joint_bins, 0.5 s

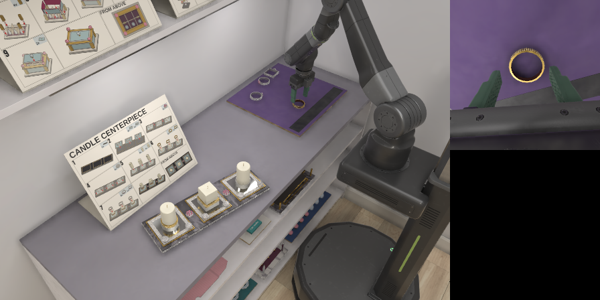R joints 17 57 85 0 38 -4, 533 -217 57, 0 0 -100, -24 -97 0, 66. Torso joints 537. Base. Camera -153 1124 1107, 47 -56 -68, -77 -64 -1

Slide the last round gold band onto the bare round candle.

129 137 126 128 121 127 153 128 128 128 128
